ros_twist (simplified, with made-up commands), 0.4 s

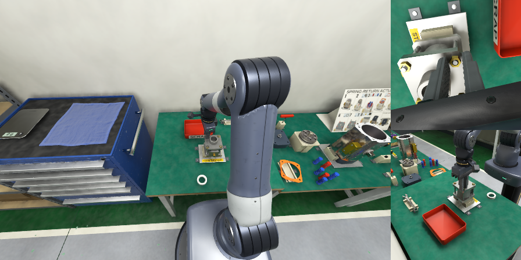R 493 64 144, 0 0 -100, 99 14 0, 20. Base. Head -3 50. Camera 18 150 753, 64 -3 -77, -5 -100 0

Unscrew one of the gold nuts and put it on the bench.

twist: {linear: {x: 0.000, y: 0.001, z: -0.001}, angular: {x: 0.01, y: 0.00, z: -2.08}}
gripper: {position: 0.020}
cmd_vel: {linear: {x: 0.000, y: 0.000}, angular: {z: 0.000}}
head: {pan: 0.00, tilt: 0.00}
